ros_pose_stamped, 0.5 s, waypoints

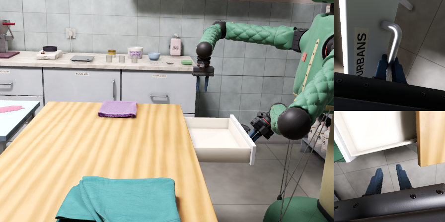R 658 -131 906, 0 0 -100, 100 0 0, 31. L 450 111 700, 64 -1 -77, -77 0 -64, 12. Base. Camera 995 1898 1375, -7 -96 -28, -100 6 4
right_pose: {position: {x: 0.6578, y: -0.1313, z: 0.9060}, orientation: {x: -0.708, y: -0.706, z: 0.000, w: 0.000}}
right_gripper: {position: 0.0313}
left_pose: {position: {x: 0.4504, y: 0.1113, z: 0.6997}, orientation: {x: -0.662, y: 0.667, z: -0.245, w: 0.239}}
left_gripper: {position: 0.0119}
base: {forward: 0.0000, left: 0.0000, turn_left: 0.000}

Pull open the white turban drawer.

right_pose: {position: {x: 0.6579, y: -0.1314, z: 0.9060}, orientation: {x: -0.708, y: -0.706, z: 0.000, w: 0.000}}
left_pose: {position: {x: 0.4325, y: 0.1130, z: 0.6997}, orientation: {x: -0.659, y: 0.671, z: -0.242, w: 0.239}}
left_gripper: {position: 0.0000}
